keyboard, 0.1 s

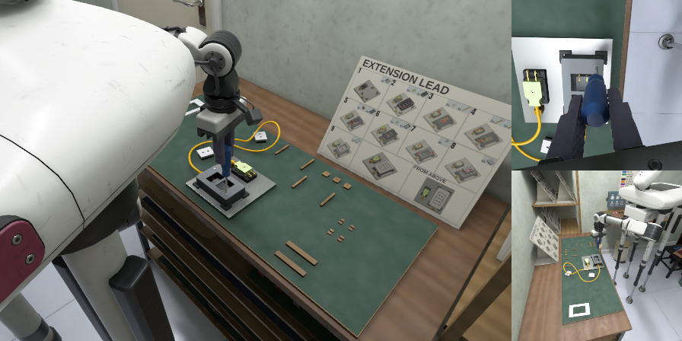R -57 461 587, 0 100 -1, -50 -1 -87, 22. Base. Camera 636, 2 65 76, 100 -2 0

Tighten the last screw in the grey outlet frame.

> a1 f3 e1 x9
